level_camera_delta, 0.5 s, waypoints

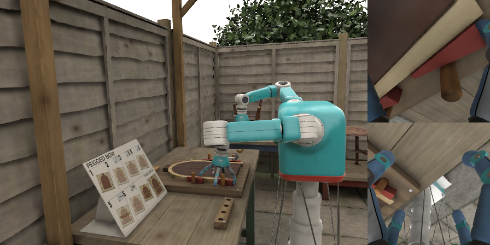R 349 368 1814, -1 100 0, 96 1 -27, 102, tips 0 -58 123, 57 0 123, 0 58 123, -58 0 123. L 153 501 1367, -9 100 2, 94 10 -32, 126, tips 0 69 120, 98 0 106, 0 -98 107, -98 0 106. Base. Camera 557, -1 15 99, 100 4 0

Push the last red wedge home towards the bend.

R499501501500500500501t500500500i500500500m500500500r500500500 L487501504501499503499t500476503i500500500m500500500r500500500 B500500500
